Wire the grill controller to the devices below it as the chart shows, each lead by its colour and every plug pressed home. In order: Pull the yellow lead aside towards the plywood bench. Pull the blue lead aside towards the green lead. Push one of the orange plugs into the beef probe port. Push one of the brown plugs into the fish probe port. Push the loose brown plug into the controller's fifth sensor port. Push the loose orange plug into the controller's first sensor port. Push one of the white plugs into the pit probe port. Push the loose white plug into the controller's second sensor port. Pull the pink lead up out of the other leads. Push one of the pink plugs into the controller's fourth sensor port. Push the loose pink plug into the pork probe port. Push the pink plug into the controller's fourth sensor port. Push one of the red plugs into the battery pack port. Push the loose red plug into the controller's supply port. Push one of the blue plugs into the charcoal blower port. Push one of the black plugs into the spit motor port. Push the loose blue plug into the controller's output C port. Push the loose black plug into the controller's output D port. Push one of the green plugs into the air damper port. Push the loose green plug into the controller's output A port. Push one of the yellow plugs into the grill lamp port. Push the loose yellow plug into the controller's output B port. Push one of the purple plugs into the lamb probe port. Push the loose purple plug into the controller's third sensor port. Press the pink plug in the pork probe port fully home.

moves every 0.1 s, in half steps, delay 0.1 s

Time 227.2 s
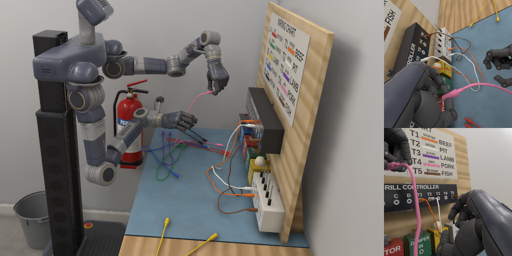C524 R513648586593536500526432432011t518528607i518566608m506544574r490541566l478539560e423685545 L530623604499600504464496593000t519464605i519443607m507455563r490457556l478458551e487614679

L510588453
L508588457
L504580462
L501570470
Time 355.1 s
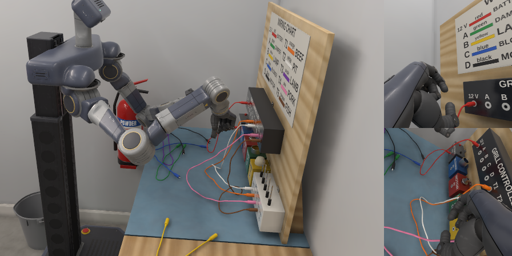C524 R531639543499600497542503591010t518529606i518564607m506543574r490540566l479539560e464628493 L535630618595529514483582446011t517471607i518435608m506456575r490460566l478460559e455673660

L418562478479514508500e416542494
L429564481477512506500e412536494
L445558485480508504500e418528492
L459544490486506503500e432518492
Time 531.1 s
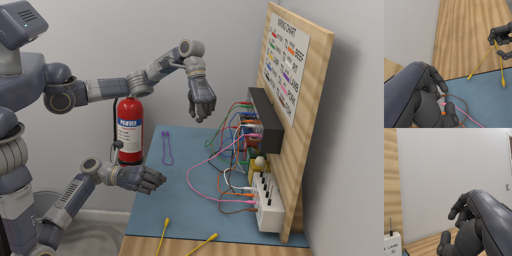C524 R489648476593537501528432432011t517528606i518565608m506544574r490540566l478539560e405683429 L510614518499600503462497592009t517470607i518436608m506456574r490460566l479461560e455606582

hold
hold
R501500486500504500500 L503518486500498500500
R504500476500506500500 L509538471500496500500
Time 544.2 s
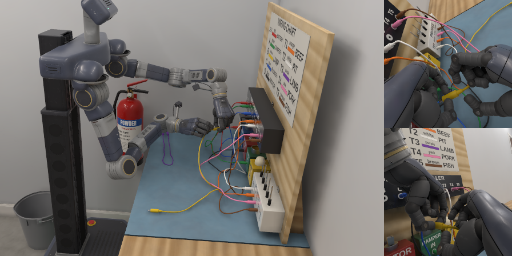C524 R532655590595531495517436425011t517528606i518565608m506544574r490540566l478539560e443680547 L537657593498600504467496594000t518464605i519444608m506455563r490457556l478458551e490626677

hold
Rt500504500i500496500
R500498500t500505500i500495500
Ri500495500
Ri500495500
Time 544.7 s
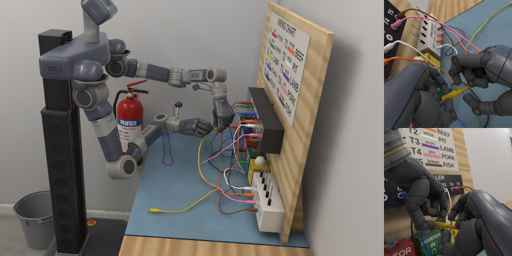C524 R532655590595531495517436425007t517531606i518562608m506544574r490540566l478539560e442680547 L537657593498600504467496594000t518464605i519444608m506455563r490457556l478458551e490626677

Rt500501500i500495500
Rt500502500i500495500
Rt500503500i500495500
Rt500503500i500495500
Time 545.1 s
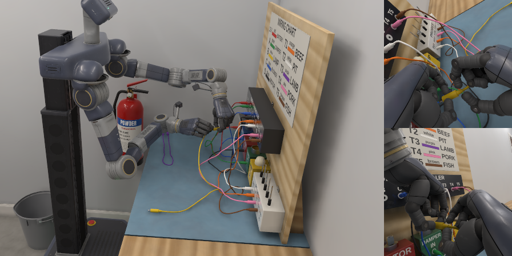C524 R532655590595531495517436425000t517534606i519556608m506543574r490540566l478539560e443680547 L537657593498600504467496594000t518464605i519444608m506455563r490457556l478458551e490626677

Rt500503500i501495499
Rt500499500i500499499
Rt501506496i501493495m500500499r500500498l501501499
Rt502513492i503487491m500500497r500500497l501500497
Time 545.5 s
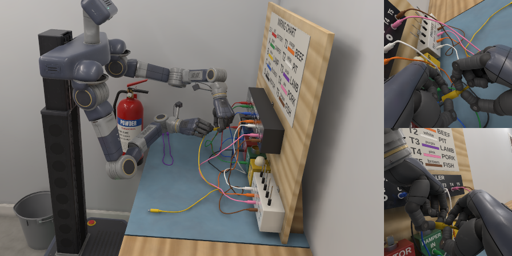C524 R532655590595531495517436425000t517536607i519553609m506543574r490540566l478539560e443680547 L537657593498600504467496594000t518464605i519444608m506455563r490457556l478458551e490626677

Rt503518489i504483488m500500497r500500497l501500497 Lt502488494i502512493
Rm500500497r500500497l501500497 Lt500496498i500505498
Rm500500497r500500497 Lt500501500i501500500
Rt502514492i503486490m500500497r500500497l500500498 Lt500502500i500498500
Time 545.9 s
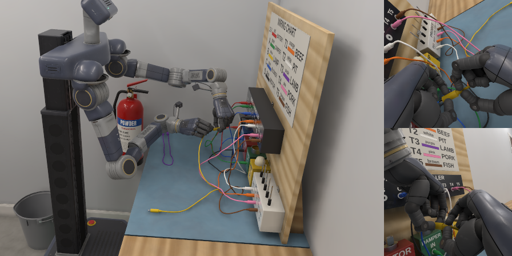C524 R532655590595531495517436425000t517536606i519553608m507544570r490540563l479539556e443680547 L537657593498600504467496594000t517465606i519444608m506455563r490457556l478458551e490626677

Rt501510495i502490494m500500497r500500497l500500498 Lt500503500i500497499
Rt501509496i502491495m500500497l500500498 Lt500504500i500496499
Rm500500497r500501497l500501498 Lt500506500i499494500m500501505r500502503l501502503
Ri502490494m500500497l500501498 Lm500502507r500501503l500501503
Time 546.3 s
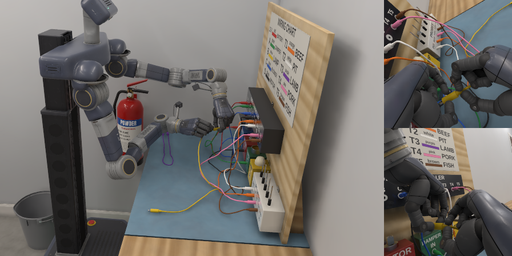C524 R532655590595531495517436425000t517536606i519553608m507544566r490540559l479539554e443680547 L537657593498600504467496594006t517469606i519440607m506455563r490457556l478458551e490626677

R498498500500500498500 Lt500501500m500502507r500502506l500502505
Rt501510494i502490493m500501498r500501499l500501499 Lt501498500m500500506r500501504l500501503
Rt502511494l500501499 L498496502m500499504
Ri502489493r500501499 L498480502t500499500m500499503r500500502l501500502
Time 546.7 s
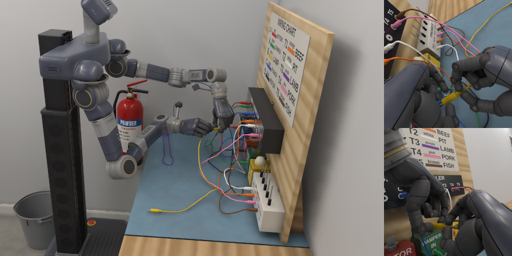C524 R532655590595530495517436425000t517536606i519552609m507544563r490541557l478541552e443680547 L537657593498600504467496594010t517472606i518436608m506457571r490459562l478460556e490626677

R496500498t502512494i502489492r499501499l500501499 L498462504r500500502
R497506488502500500500i502488492r499501499 L499448514r500500502
R498514476504502500500r500501499 L500440526r500500502l500500502
R500524458508506501500t502513493 L500444542
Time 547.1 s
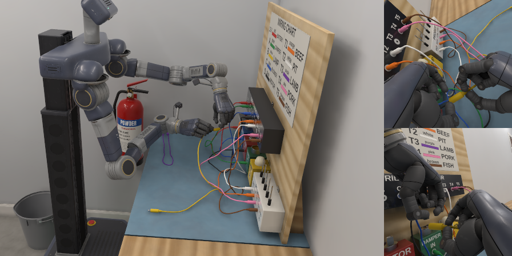C524 R532656589595531495517436425000t517536606i519552609m507545563r490542556l478542551e441680547 L537649594498600504467496594010t517471606i518436608m506456574r490459564l479460558e491623677

R503534444510508501500i503487491r500501500e463510489 L499456552
R506544430514510503500e459512488 L499472552r500501501
R512552419518512504500t502514492e456512494 L500484542e493492528
R516556417522516504500i503486490e470506497 L500492524
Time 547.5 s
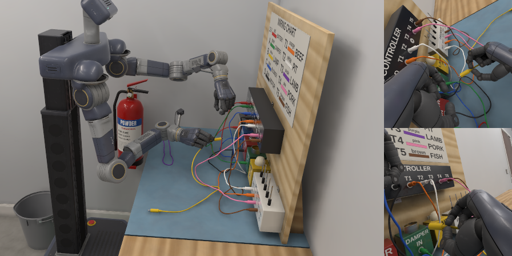C524 R533665575594533492512444418000t517536607i519552609m507545563r490543556l478542551e430684545 L538640605499600503467496594010t517471606i518436608m506456574r490460566l478461560e490619685

R522558420526518504500t502515492e492500497
R531554431528520505500e519494494
R537548443528520505500t502515491i503485489e543488492
R542538458528522505500t502516491e561480494
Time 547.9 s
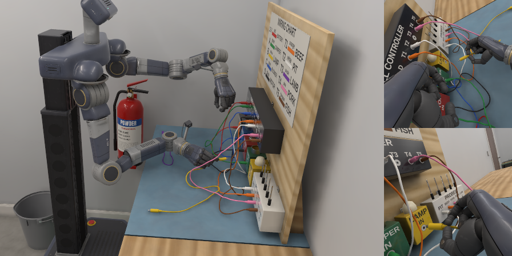C524 R539677558592538486502461408000t517537607i519552609m507545563r490543556l478542551e433682544 L538639607498600504467496594010t517471606i518436608m506456574r490460566l479461560e489618686

R545530470528520505500e570476501
R546520484526516504500t503516490i504484488
R545512492520514504500t503517490
R541504496510508503500i504483488
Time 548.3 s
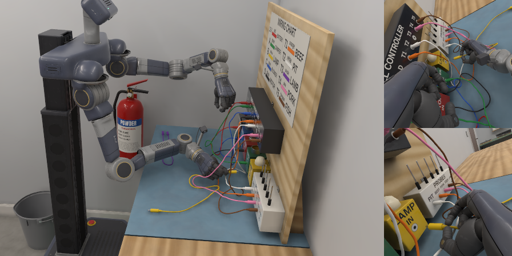C524 R549684552588543482490478403000t517537607i519552609m507545563r490543556l478542551e443679544 L538639607498600504467496594010t517471606i518436608m506456574r490460566l479461560e490618686

R532502499t503518489i504483487
R516500499
hold
R498498500t503519488i504482486
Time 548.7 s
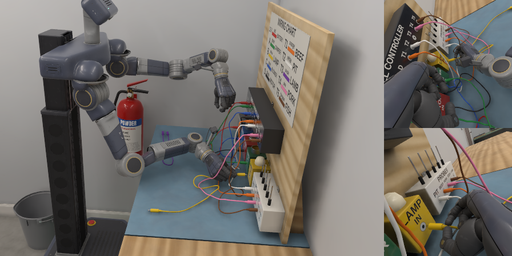C524 R556685552587545480487482402000t517537607i519552609m507545563r490543556l478542551e451675545 L538639607498600504467496594010t517471606i518436608m506456574r490460566l479461560e489618686

hold
hold
R502500500
R506502501
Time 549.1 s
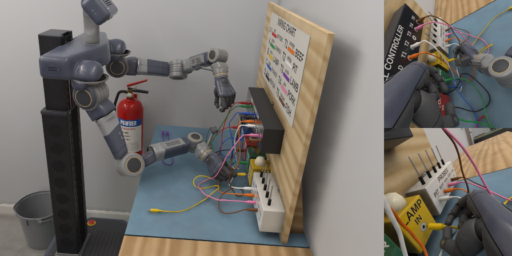C524 R556685552587545480487482402000t517537607i519552609m507545563r490543556l478542551e451675545 L538639607498600504467496594010t517471606i518436608m506456574r490460566l479461560e489618686

R508502499
R508500499
R504498498
R502498498
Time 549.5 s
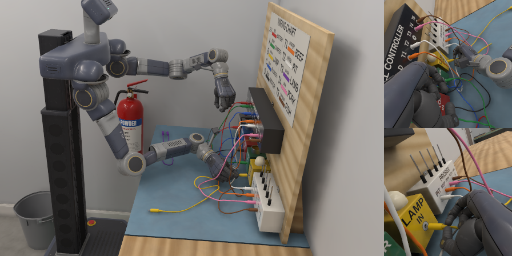C524 R558685551587545480487482402000t517537607i519552609m507545563r490543556l478542551e452674546 L538639607498600504467496594010t517471606i518436608m506456574r490460566l479461560e489618686

R502496498
R504494500
R504494500
R506496499
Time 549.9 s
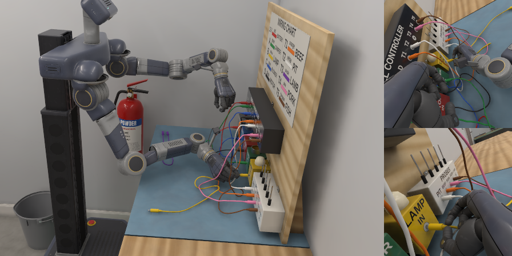C524 R558685551587545480487482402000t517537607i519552609m507545563r490543556l478542551e453674546 L538639607498600504467496594010t517471606i518436608m506456574r490460566l479461560e489618686

hold
hold
hold
R508498501
R514498501
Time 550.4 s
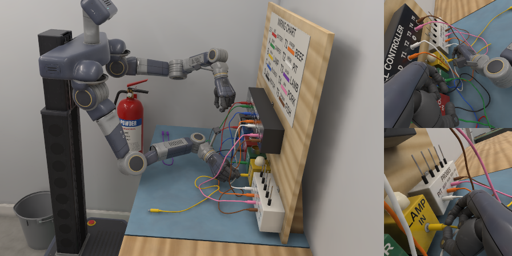C524 R559685551587545480487482402000t517537607i519553609m507545563r490543556l478542551e453674546 L538639607498600504467496594010t517471606i518436608m506456574r490460566l479461560e489618686

R518496502
R522496502
R526498502e524484500
R522498502
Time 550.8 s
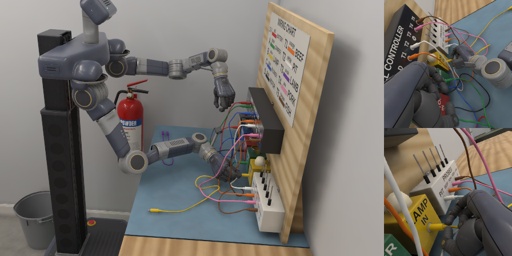C524 R561685551587545480487482402000t516537606i519553609m507545563r490543556l478542551e456672546 L538639607498600504467496594010t517471606i518436608m506456574r490460566l479461560e489618686

R522498500
hold
hold
hold
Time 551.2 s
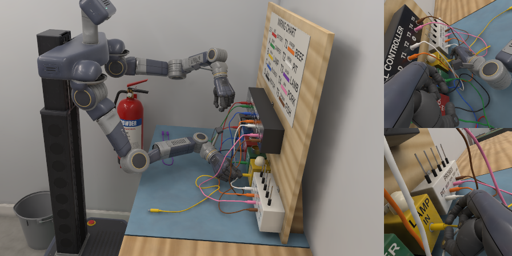C524 R561685551587545480487482403000t515537605i519554609m507545563r490543556l478542551e456672546 L537639607499600504467496594010t517471606i518436608m506456574r490460566l479461560e490618685

hold
R506500499t505516491i504482487m500500501r500500501l500499501
R498498498t504507497i502493494m500499505r500499502l501498504
R496498498t502496501i499506498m500498508r500499505l501498506
